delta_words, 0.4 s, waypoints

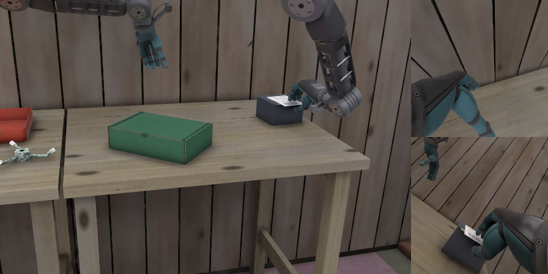R 296 379 1382, -28 70 65, -27 -71 65, 26, tips 15 27 124, 21 68 125, 4 68 125, -12 68 121. L -142 278 1459, 37 93 -2, 34 -15 -93, 96, tips 15 12 123, 21 -106 124, 4 -106 125, -12 -107 122. Base. Camera 458, 1 34 94, 100 -3 0

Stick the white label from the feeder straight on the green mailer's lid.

R left 1 away 4 open 1t500499500i500500500m500500500r500500500 L right 0t500500500i500500500m500501501r500501500 B500500500
